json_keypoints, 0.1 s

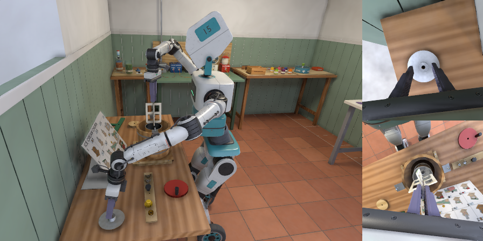R 384 30 375, 0 0 -100, 41 91 0, 9. L 546 571 65, 21 0 -98, 0 -100 0, 52. Base. Camera 323 1286 823, -8 -90 -42, -100 7 4
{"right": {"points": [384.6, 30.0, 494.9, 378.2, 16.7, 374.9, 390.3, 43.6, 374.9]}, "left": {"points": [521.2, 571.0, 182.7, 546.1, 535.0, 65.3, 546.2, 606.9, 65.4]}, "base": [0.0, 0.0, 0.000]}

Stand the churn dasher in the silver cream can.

{"right": {"points": [385.3, 30.7, 487.9, 380.9, 21.6, 367.9, 389.1, 39.9, 367.9]}, "left": {"points": [521.9, 570.2, 173.7, 546.8, 534.3, 56.3, 546.9, 606.2, 56.4]}}
